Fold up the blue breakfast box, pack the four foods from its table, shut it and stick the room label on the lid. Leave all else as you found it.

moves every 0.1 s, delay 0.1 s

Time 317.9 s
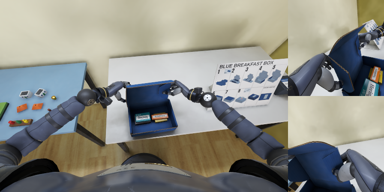C558 R529640349413549498491488599002t516540622i521557625m504556624r487554621l472555609e611609257 L481640343550586505459529413050t515486624i521421625m504421625r488420622l472418609e390607263 E500558

R497500524498501499500t502529485 L499498524
R497499524 L499498524
R497499523499500500500 L499499524t503497500
R497500523 L499499523
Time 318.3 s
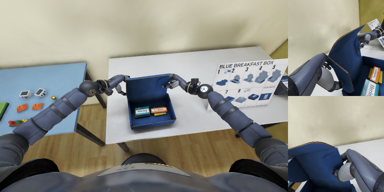C558 R529640359413550497492491599002t516540622i521557625m506556624r487554621l472555609e606610266 L480640353550586505459529414051t514486624i521421625m504421625r488420622l472418609e393606271 E500558

R498500523499501500500 L499498522
R498499521498501499500 L499498521
R498499515 L500499516t503497500
R499500509t501529485i499479490m499488493 L500499510
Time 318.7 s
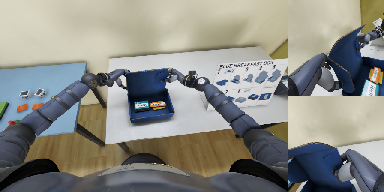C558 R528640369413550496492493599002t516539622i521557625m506556624r487554621l472555609e601610274 L480640363550586505459529414050t514486624i521421625m504421625r488420622l472418609e396605277 E500558

R499500504
R499499500 Lt503496500
hold
hold
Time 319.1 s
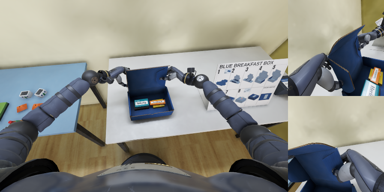C558 R528640371414550496492493599002t515539622i520557625m503555623r487554621l472555609e600610275 L480639365550586505459529414050t515486624i521421625m504421625r488420622l472418609e397605278 E500558

R500503497500500500500 L502498496500498500500t504499500i500498500m500498500r500498500l500498500
R500504495501499501500 L504496492500496500500t504500500m500497500r500497500
R501504492503499500500t501528486r501494497 L504496489e497502493
R501505490504500500500 L504497489500498500500t504500500
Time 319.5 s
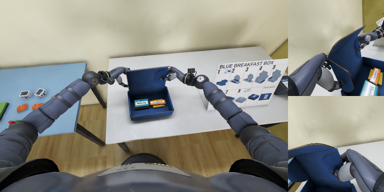C558 R528640369413550497491490599002t515539622i520557625m503555623r487554621l472555609e600611273 L481638362550586507462529412053t515487624i521419625m504418625r488418622l472416609e396605276 E500558

R501505490504500500500 L503499489t503500500
R501506490504500500500 L503500490
R501506489504500500500i499481491m501487492l500498499 L503500490t503500500
R501507489505500501500 L503500489
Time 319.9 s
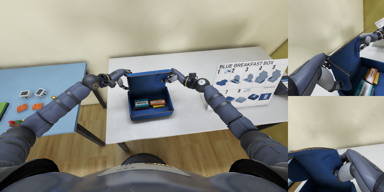C558 R528640367413549500491483598002t515539622i521556625m503556623r487555622l472556609e600613268 L482638358550587508463529412054t516488624i521419625m504418625r488418622l472416609e395607273 E500558

R500507489506500501500 L503500489
R500506489506500500500t501532484i491485493m504489493l500499500 L503500490t502499500
R500506489507500500500 L502501490
R500508489507500501500t501531485i494483492m503488493l501499500 L502502490t502498500
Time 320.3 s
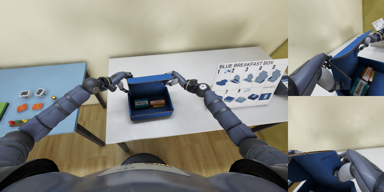C558 R529641363412548506491471595002t515539623i521556625m504555623r487555621l472556609e597617262 L483638353550586508463529412055t516489624i521419625m504418625r488418622l472416609e394608270 E500558

R500508489507500501500 L502503490r500501500
R500509490508500500500 L503503490t501498501
R500509490508500500500e489509487 L502503491
R500509490507500501500e490508487 L502503491r500499500
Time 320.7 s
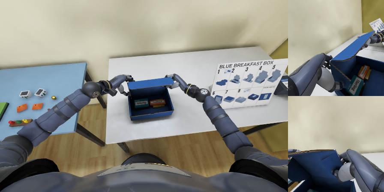C558 R530642360412546511491461592002t516538623i528555624m502555622r487555621l473555609e593621257 L483639349549587508463529412055t515488625i521419625m504418625r488418622l472416609e394609267 E500558

R500509490507500501500i492482491r501492496 L502505491r500499500
R500510490507500500500 L502505491t502499500i500499500l500499500
R500511490506501500500 L502505491t502500499
R500511491505501500500t501530485i499483492m503486492l501497499 L502505492
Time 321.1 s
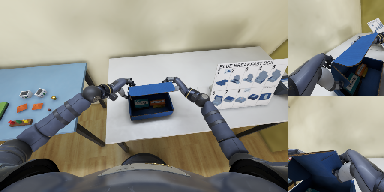C558 R530644356411543517492449585002t514538623i520555624m502555623r487556622l472556610e588625252 L484642344550587508463529412055t515488625i521418625m504418625r488417622l472415609e394610263 E500558

R500510494 L502503495
hold
hold
hold
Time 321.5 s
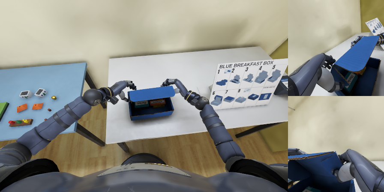C558 R530644355411542519492446584002t515538623i523555624m503555623r487556622l473556610e586625251 L485642343550587508463529412056t515489624i521418625m504418625r488417622l472415609e394611262 E500558

R499507496500501500500 L500502499
R499509494501500501500 L501504498m500499500
R500510493502500501500 L501506496
R500511492503501500500 L501507495
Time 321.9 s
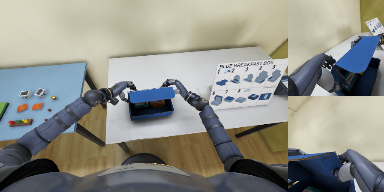C558 R530645354411540520492441581002t515538623i523554624m504555623r487556622l473557610e584626250 L485644341550587508463529412057t515489624i521418625m504417625r488417622l472415609e394611261 E500558

R500512492504501500500 L501507494
R500512492504501501500 L501507494m500501500
R500512492504501501500 L500507495501500500500t501498501
R500512492504500500500 L500508495502500500500r500502500l500503500
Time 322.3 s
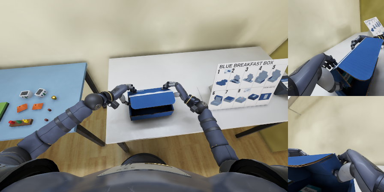C558 R531647352411538524493435575002t514537623i523553624m504555623r487557622l473558610e580628248 L485647339550586508463530412057t515489624i521417625m504418625r488417622l472415609e394612258 E500558

R500512493504500501500 L500508496502500501500i501502500r500501500l500501500
R500512493504501501500t503531484i497486493m501487492r502489495l500494498 L500508496502500501500t500495500m500501500r500505500l500505500
R500511494503501501500 L500507496502500500500t501492499i500504500m500502500
R500510496501501501500t504532484i497488494m503486492 L500505497
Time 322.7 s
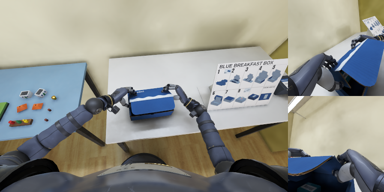C558 R531650350410535527493428569003t513535623i523551623m501555622r487557622l472558610e576629247 L485650337549586511462533413054t514487625i522418625m504418625r488422622l472420609e394613255 E500558

R500508497t506534483i497490495m504485491r502490495l501495498 Lt502494499i499505500m500504499r500503500l500502500
R500506498498500500500m501488493 Lt502495500r500504500l500503500
Ri499491496m497493496r501490495l500494498 Lt502495500i500504500m500504500
Ri499492496m498491495r500491495 Lt502494500i500504500r500502499l500502500
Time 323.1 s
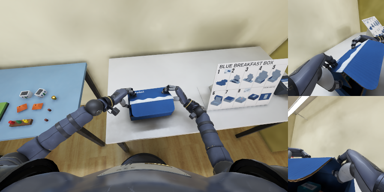C558 R531650349410534527493427568003t512536623i520552623m505555622r488557621l472558609e576629248 L485651337549586512462533413049t514484624i521421625m504420625r488424622l472423609e394613255 E500558

Rt507534484m500489494 Lt502496500m500503500l500502500
Rt505526489i500493497m500491495r501493497l501496499 L500502500500500500500t502498500i500502500m500502500r500501500l500501500
R500504498t502509497i500498499m501497498r501498499l501499500 L500503499t501500500i500501500m500501500r500500501l500499500
R500503496496501500500t500499500i501501500m501500500r501501500l500501500 L500504498501500501500t500501500i500499500m500499500r500499501
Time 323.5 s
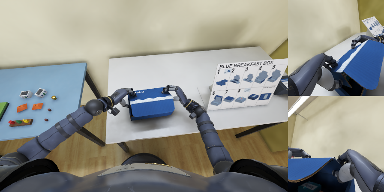C558 R531651349410535527493427568004t512534623i520552623m505555622r488558621l472560610e576629247 L484651337549586512462534414049t514484624i521421626m504420626r488424622l472424609e394613254 E500558

R501502496496501500500t500498500i500502500m501502500r500502500l500502500 L499504498
R502501498t501498499i500503500m500503500r500503500l500502500 L499503498
R502501499t501497499i500505500m500504500r500503500l500502500 L500502498500499500500
R503501500t503496500i500507501m500507501r500505500l499509499 L500502499m500501500
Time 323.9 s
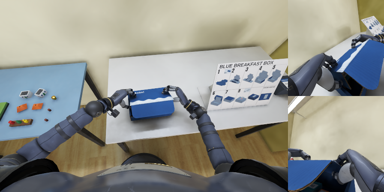C558 R531651348411536527493429570012t511530623i520556623m505558622r488562621l472563610e577629246 L484652336549586513462535414051t513485624i521420626m504419626r488422622l472423609e395614253 E500558

R510500501t504493501i501511502m500509502r500508500l500509499 Li500501500
R516499502t505494501i500510502m499507502l500509499 Lt502499500r500502499
R520498504499500500500t504494501i500509501m499506502r499505500 Li500502500
R522498504498500500500t503496500i500506500m499505501r499504500l500503500e515495504 Lm500502500
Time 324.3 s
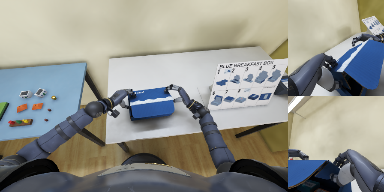C558 R537651349411536527493430571032t516521624i521568625m504568625r488570621l472573609e580628247 L484652336549586514463535414051t513485624i521420626m504418626r488423622l472423609e395614253 E500558

R524495504496500500500t502496500i500505500m500505501r500504500l500502500 Lr500502500
R524494504495500500500t500498500i500504500m500505500r500504500l500503500 Lt502498500m500502499r500502500
R520494503496500499500t498500500m500503500 Lm500502499r500502500
R514495502496500499500
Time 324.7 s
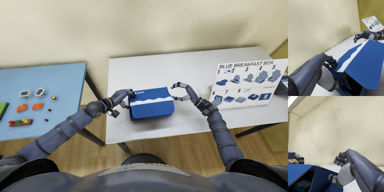C558 R548648350411538524493435575041t516518624i521574625m504574625r488575621l472577609e587626247 L484652336549586514463535414050t514485624i521420626m505419625r488423622l472423609e395614253 E500558

R508497502 Lt503498500m500502500
Rt499501500
Li499502499m499502500r500503500
Lt503497500
R499499499t500496500i500505500m500505500r500504500l500504500
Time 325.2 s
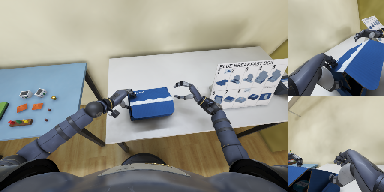C558 R549648351411539524493436576040t515519624i521574625m504574625r488575621l472577609e589625248 L484652336549586514463535414050t514485624i521421625m504419625r488423622l472423609e395614253 E500558

R494489496496501495500t500495500r500505500l500505500 Lm500502500
R488478493492502489500t500497500
R482471490489502485500t500492500i500508500m500508500r500508500l500508500e545477486 Li500501501
R479470489488502484500t500496500i500503500m500503500r500503500l500503500e558463499
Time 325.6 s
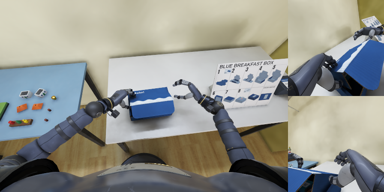C558 R545640348418554520486446583052t515514624i521581625m504581625r487581621l472584609e600620242 L484652336549586514463535414049t515485624i520421625m504420625r488423622l472423609e395614253 E500558

R480478490491502487500t500490500i500509500m500509500r500509500l501505500e553459511 Lt502497500
R483487492493502490500e539464517 Li501501500
R485490493493501492500e524473517
R484491492493501491500t500497500i500503500m500503500r500503500l499505499e509489512
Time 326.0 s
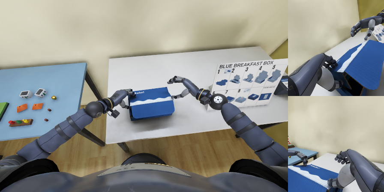C558 R538634344428568515480459589069t515505625i521589625m504589625r487589622l473589609e618604248 L484652336549586514463535414049t515485624i521421626m504420625r488424622l472423609e394614253 E500558

R479494491491502488500t500497500i500503500m500503500r500503500e489511506 Lm501502500
R475497491489503486500t500498500i500502500m500502500r500502500 Li500499500r499502500
R473499490488504484500t501498500i500503500m500503500r500503500l500503499
R470501489487503482500 Lt501497500
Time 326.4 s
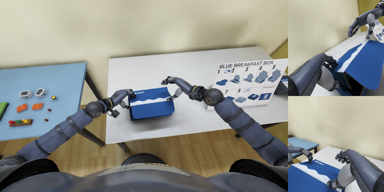C558 R528632340443582506476477594075t515502625i521592625m504592625r487592622l472592608e610611253 L484652336549586514463535414049t515485625i521421626m505420625r487424622l472423609e395614253 E500558

R468501489487503481500t500497500i500503500m500503500r500503500l500504498 Lm500501500r500502500
R468502489487503481500t500498500l500502499
R468504488487503482500t500497500i500502500m500503500r500503500l500503499
R469506488487502482500i500502500r500502500 Lt501497499
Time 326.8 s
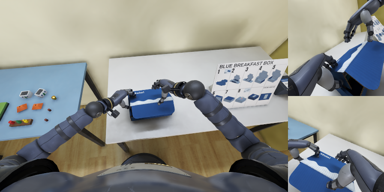C558 R515634334467594490479502598081t515499624i521595625m504595625r487596622l473594607e592618269 L484652336549586514463535414049t515484625i521421626m505420625r487424622l472423609e395614252 E500558

R478511491490501487500
R489517495495501493500 Lm499501500
R497519498 Lt501497500
R500516499 Lt501498500i500502500l501502500
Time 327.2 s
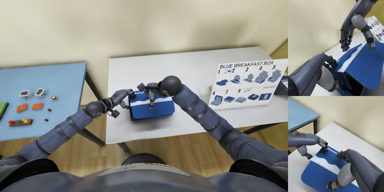C558 R507639330482596479483517597085t515497624i521597625m504597625r487597622l473598606e583619274 L484652336549586514463535414049t515484624i521421626m504420625r487424622l472423609e395614252 E500558

R501509500 L497489503500501500500t501500501i500505500r500501499l501503500
R501504500 L491473508500503500500i500502500l500505500
L492473517502508501500t501491499i500503499m500503499r500502500l500499500
L497487526504515502500t501489498i500503499m500503499r500501500l500499500
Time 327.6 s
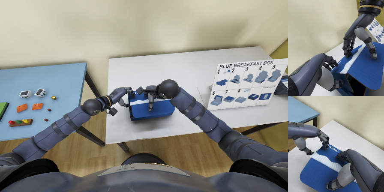C558 R507643330482596480482517597085t515497624i521597625m504597625r487597622l473598606e584620273 L482645339549586513459535416046t515484625i521424626m504421625r487425621l472427609e389607260 E500558

L499497531505517503500t500499500i500502500m500501500r500501500l500502500
Rm500499500 L498501530505515503500t499495501i500509501m500508501r500509500l500510500
L499503527505514503500t499492501i500511501m500511501r500512500l500507500e506483533
Rm500499501 L500504527505515503500t500489500i500512500m500512500r500512500l500505500e517503522
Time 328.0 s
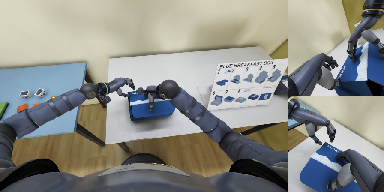C558 R507643330482596480482517597085t515497624i521597625m504597625r487597622l473598606e584619273 L481644350547588507439538431032t515476624i521431626m504427626r487431622l472432609e387594279 E500558

L503505530506519503500m500512500r500505500l500506500
Rm500498501 L505506535507522503500i500507500m500506500r500505500
L509512535507522503500t500497500i500506500m500506500r500505500l500506500
Rm500497500 L513520530507519503500t500496500i500506500m500506500r500505500l500506500
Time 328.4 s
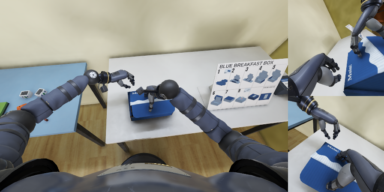C558 R507642330482596480482517597085t515497624i521597625m504598626r487597622l473598606e584619273 L483646365545589501420541455011t515467624i521442626m504440626r487441622l472439609e404600291 E500558

L518528516505512502500t500496500i500507499m500506499r500506500l500506500
L522535504t500495500m500506499r500506500l501506500
L522538499t500495500m500505500
L520535497t500495500i500501500
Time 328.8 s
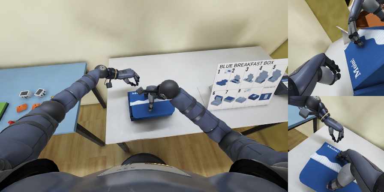C558 R507643330482596480482517597085t515497624i521597625m504597625r487597622l473598606e584619273 L492660370543590499414541470000t515462625i521449625m504447625r487448622l472446610e422604297 E500558

L514523492t500494498i499503499m500501499
Rm500497500 L508510489t502480492i499511496m501505497
L502502493t504467482i498519491m501509495
Lt506462476i497524488m501511494
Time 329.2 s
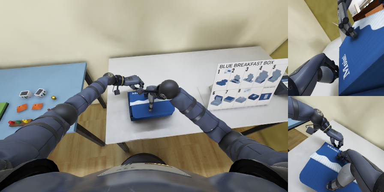C558 R507643330482596480482517597085t515497624i521597625m504597625r487597622l473598606e583619273 L497668367543590500414541470000t515456623i522449626m504451624r487449622l473448610e425607295 E500558

L500500500
Lt507467479
Lm501510495
Ri500499500m499496501r500499500l500501500
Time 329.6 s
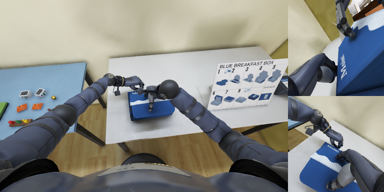C558 R507643330482596480482517597085t515497624i521597625m504597625r487597622l473598606e584619273 L497668367543590500414541470000t514452622i522450626m504451624r487449622l473448610e425607295 E500558

R500502500504500500500t500503500i500498500m500498500l500499500 Lt505473485i497519491m501508496
R500505501512500501500t500509501i500496501m500497500r500497500l500497501 Lt505474485m500508496
R500509502517500503500t500518501i500491501m500495500
R501510504518500504500r500494500l499498501 Lt505474486i498519491
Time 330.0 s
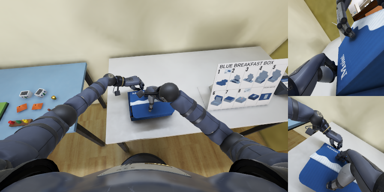C558 R507645331480598494482502598075t515502625i521592626m504593625r487595622l473592608e587621267 L497668367543590500414541470000t514452622i521449626m504451624r487449622l473448610e425607295 E500558

R500512507517500503500t500508500i500497500m500498500r500494500l499499501 Lt505476488i498518492m501507497
R499516509515500502500t500501500i500501500r500495500l499498501 Lt505477489i498517492m501506497
R500517507512500502500 Lt504482491i500515493m501505497
R501515502508501501500l500499500 Lt503488495i498511496m500503498
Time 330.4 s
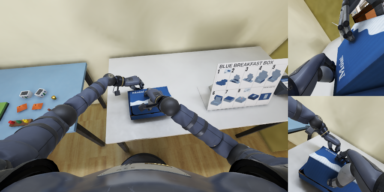C558 R507651334476596515482481596074t516501625i521589626m504591625r487588622l472590609e589623258 L497668367543590500414541470000t515451622i525452625m504451625r487449622l473448610e425607296 E500558

R501513498505501501500t499507500 Lt503481490i495511494m500506496
R501512496503500501500t499509500i500499499m500499500 Lt504475486i495514493m501509495
R501509497t499507500i500500499 Lt505476486
R500506499i500501500m500498500r500499500 Lt507471481i497518490m501511494
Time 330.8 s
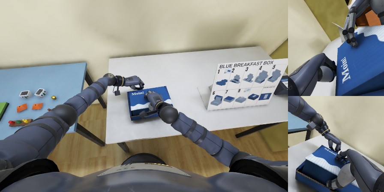C558 R507655333476595520482475595074t516502625i521588626m504594625r487591621l473586610e589624254 L497668367543590500414541470000t513450621i521452625m505449625r487449622l473448610e425607296 E500558

R500505500 Lt508469479i498520489
Lt508471482i498518490
Lt507476485i498516492m503510495
Lt507479488i498514493m503509496
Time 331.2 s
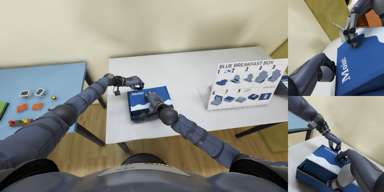C558 R507655333476595521482475595075t516502624i521590626m504594625r487592621l473586610e589624253 L497668367543590500414541470000t513447620i521453624m502450625r487450622l473448610e425607296 E500558

Lt506481489i498513493m503508496
Lt506482490i498512494m503508496
Lt506480488i498514493m502509495
Lt507475484i498517491m502511494
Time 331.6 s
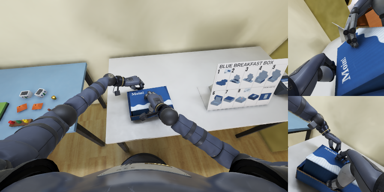C558 R507655333476595521482475595075t516502624i521590626m504594625r487592621l473586610e589624253 L497668367543590500414541470000t513447620i521452624m502449625r487450622l473448610e425607296 E500558

hold
Lt507476485
Lt507478486i498516492m503510495
hold
Li498516492
Lt506480488i498516492
Li498515492
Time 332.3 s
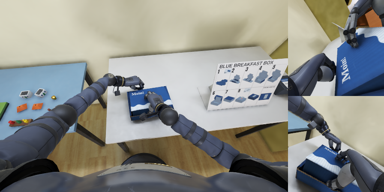C558 R507655333476595521482475595075t516502624i521590626m504594625r487592621l473586610e589624253 L497668367543590500414541470000t513445619i522453624m502449625r487450622l473448610e425607296 E500558

Lt506481489m502510495
Li497514493
hold
Lt505484491i497512494m503507496
Lt505488493i497510495m503506497
Lt505484491i497513494m502507496
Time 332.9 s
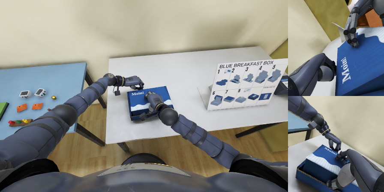C558 R507655333476595521482475595075t516502624i521590626m504594625r487592621l473586610e589624253 L497668367543590500414541470000t514445619i522453624m503451625r487450622l473448610e425607296 E500558

Lt506478486i498517491m502510494
Li499518491
Lt506478485i498518490
Lt505475483i497520490m499511494
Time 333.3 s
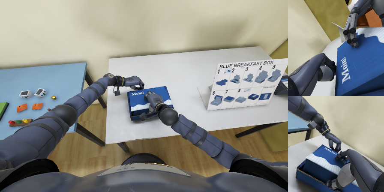C558 R507655333476595521482475595075t516502624i521590626m504594625r487592621l473586610e589624253 L497668367543590500414541470000t516444619i522452625m506450625r487450622l473448610e425607296 E500558

R503504501496500499500t499505501r500498501l499504499
R509504502490499498500t499502501i500502500m500499501r500501501l499505498e510491517 Li496520489m499511494
R513505503484498497500t499497500i500505499m500501500r500504501l500507498e512488525 Lt504480488i497517491m499509495
R510505503480499497500t500494499i500506499m499502500r499504500l500508497 Lt504479487m499510495
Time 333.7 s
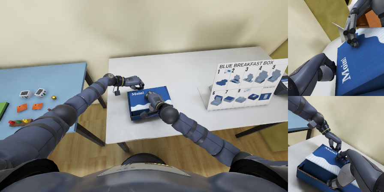C558 R510656333478597512480483597075t515503625i521591626m505595625r488593622l473589609e593621259 L497668367543590500414541470000t515444619i522452625m506450625r487450622l473448610e426607296 E500558

R504502502481500497500t500494499 Lt505479486i497517491
R502506500484500497500r499502500l499505498 Lt505485491i498513494m502508496
R502511500487500497500i500501500m498499501 Lt505486492m502507496
R502517499490500498500 Lt505485491i499514493m502508495
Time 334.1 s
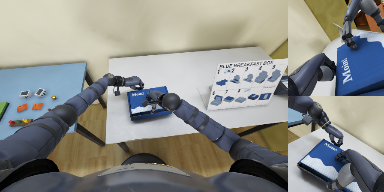C558 R511655333480598491479505598085t515497624i521596625m506598624r488597621l473597606e591619268 L497668367543590500414541470000t513444619i520452624m504450625r487450622l473448610e426607296 E500558

R502521498492501499500m497498502 Lt505484490
Lt506481488i499517491m501510494
Lt507476483i498520489m501512493
Rm496499503r499502501 Lt507477484i498519490m502511494
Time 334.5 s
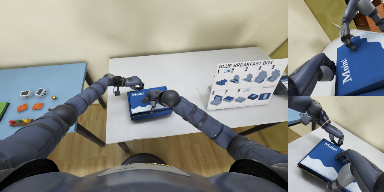C558 R510655334481598490480506598085t515497624i521597625m506597624r488596621l472597606e590619269 L497668368543590500414541470000t513443618i521453624m503450625r487450622l473448610e426608297 E500558

Lt507478485i498518490
Rr498503501 Lt505477484m500511494
R504519496m495500503
R504515497r498504501 Li497517491
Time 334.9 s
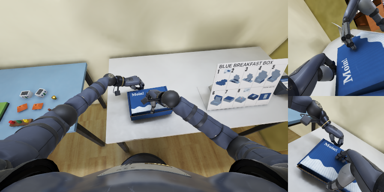C558 R510655334481598491480505598085t515497624i521597625m505596624r488596621l472597606e590619268 L497668368543590500414541470000t516443619i522454623m506451625r487450622l473448610e426607297 E500558

R504511499
R504507501m496499503
R504505501
R503505500m495499502r501499500
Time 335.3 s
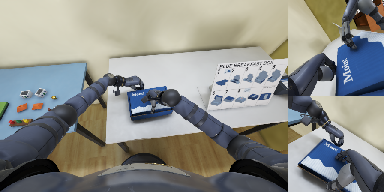C558 R510653333481597487479509597085t515497624i521597625m504597626r486599622l472597606e590619269 L497668367543590500414541470000t516443619i522454623m506451625r487450622l473448610e426607296 E500558

Rr501498499
Rr501498499
hold
Rm496499500 L497498503
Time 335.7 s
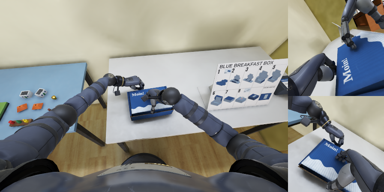C558 R510653333481597486479510597085t515497624i521597625m503597627r487597621l472597606e590619270 L497668367543590500414541470000t516443619i522454623m506451625r487450622l473448610e426607296 E500558

R503505499 L490492510500498500500e494492506
R502502499496501498500m497499500 L484482515500497500500e486489506
R501498499 L479472510
R499495498497501499500 L478465502500499500500t504478485i497516491r500499500l500499500
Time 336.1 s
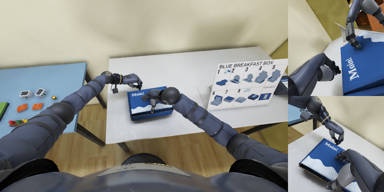C558 R510653333482597484479512597085t515497624i521597625m502598626r487597621l472597606e589618270 L492662371543590501415541468000t516443619i522454623m506451625r487450622l473448610e419603297 E500558

R497492498m499497500 L477462495499496499500t502491494i498508495m499506496r500498500l499498500
R496490498498500500500m501499499 L479466488497491498500t500511503i499496500m498497499r500493500l500495500
R497490498m502500499 L484476479495484498500t499523506i500487503m499491501r500491500l500495500
R498491499499500500500m503501499 L490484472493480497500t500522507i500489503m499491502r500494500l500494500e457488472
